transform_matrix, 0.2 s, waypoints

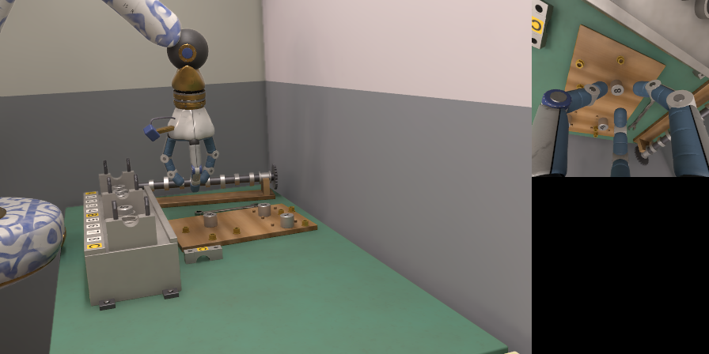R 477 16 119, -1 16 -99, 3 99 16, 36, tips 0 -26 147, 23 13 147, -22 13 146. Base. Camera 306 -1027 353, 29 93 -22, 95 -30 -4
matrix: -1.000 0.029 -0.009 0.477 0.027 0.987 0.161 0.016 0.014 0.161 -0.987 0.119; gripper: 0.036; thumb: 0.000 -0.026 0.147; index: 0.023 0.013 0.147; middle: -0.022 0.013 0.146
base: 0.000 0.000 0.000

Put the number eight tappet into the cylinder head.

matrix: -0.999 0.034 0.004 0.502 0.034 0.985 0.171 0.034 0.002 0.171 -0.985 0.083; index: 0.022 0.013 0.147; middle: -0.021 0.012 0.146
